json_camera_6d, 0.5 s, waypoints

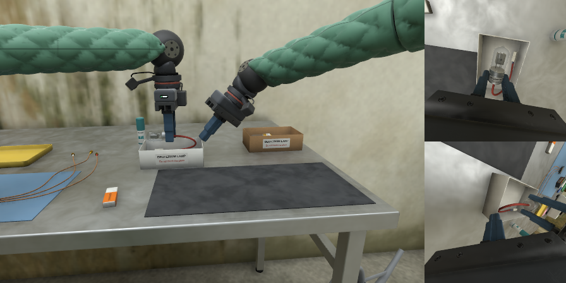R -22 -16 719, -63 75 18, -63 -36 -69, 0. L -108 -16 669, 1 96 29, 0 -29 96, 29. Camera 1033, -2 -96 -29
{"right": {"position": [-0.022, -0.016, 0.719], "rotation": [0.456, 0.547, -0.702, -0.626, -0.363, -0.690], "gripper": 0.000}, "left": {"position": [-0.108, -0.016, 0.669], "rotation": [-1.000, 0.014, 0.004, -0.001, -0.295, 0.956], "gripper": 0.029}}

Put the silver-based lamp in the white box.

{"right": {"position": [-0.022, -0.013, 0.719], "rotation": [0.458, 0.544, -0.703, -0.629, -0.361, -0.689], "gripper": 0.000}, "left": {"position": [-0.108, 0.025, 0.683], "rotation": [-1.000, 0.014, 0.004, -0.001, -0.294, 0.956], "gripper": 0.000}}
